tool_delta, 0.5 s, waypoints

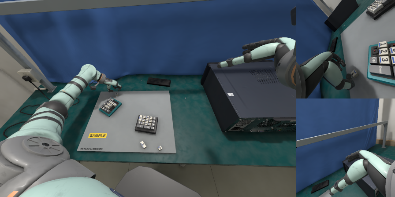R 199 154 246, -45 56 70, 83 -4 56, 81, tips 13 -10 103, 18 89 104, 3 90 105. L -257 548 524, 0 100 0, -97 0 -25, 16, tips 14 -19 91, 14 -59 92, 6 -36 62. Base. Camera 595, -5 77 63, 100 6 0

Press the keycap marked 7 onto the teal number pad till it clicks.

R500500500i500500500m500500500 L501500529500500500496t500498499i500504499m500499500 B500500500
